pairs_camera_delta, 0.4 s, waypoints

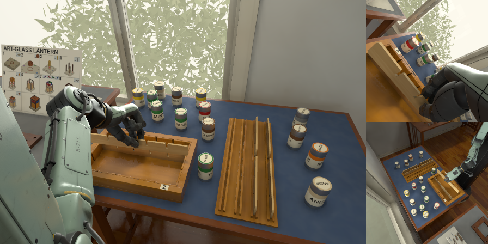R -147 57 728, 39 73 57, 18 -66 73, 1, tips 19 46 148, 31 66 150, 8 66 150, -14 52 68. Base. Camera 622, -3 -79 -61

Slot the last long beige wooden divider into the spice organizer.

position x=-18 y=+32 z=+15 rotation rx=+0.0 ry=+2.5 rz=+2.4 thumb thumb_x=+1 thumb_y=+9 thumb_z=-3 index index_x=-1 index_y=-4 index_z=-2 middle middle_x=-1 middle_y=-5 middle_z=-2 ring ring_x=+0 ring_y=+0 ring_z=+0 | base forward=+0 left=+0 turn_left=+0.0
